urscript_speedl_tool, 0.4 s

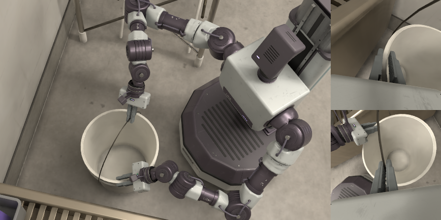R -24 1581 604, -13 78 -61, -93 12 35, 5. L -69 1699 397, -83 56 -7, -8 0 100, 16. Camera 2056, 7 92 39, 100 -7 0

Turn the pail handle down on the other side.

speedl(in_tool([-0.004, 0.042, -0.011, -0.06, 0.11, 0.24]), a=5) # right
rq_move(255) # right
speedl(in_tool([0.000, 0.000, 0.000, 0.00, 0.00, 0.00]), a=5) # left
rq_move(255) # left
